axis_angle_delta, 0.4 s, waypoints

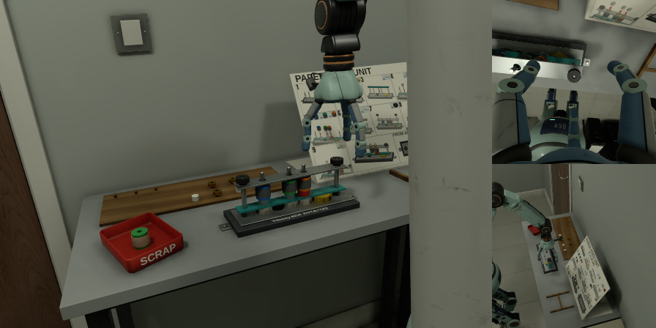R 398 -51 142, 0 -1 -100, -41 -91 1, 115, tips 0 -66 151, 57 33 151, -57 33 151. Base. Camera -199 371 357, 89 -31 -34, -36 -93 -7

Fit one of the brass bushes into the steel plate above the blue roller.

gripper: 14.2; thumb: 0.0 -1.6 -0.4; index: 1.5 0.8 -0.4; middle: -1.5 0.8 -0.4
base: 0.0 0.0 0.0
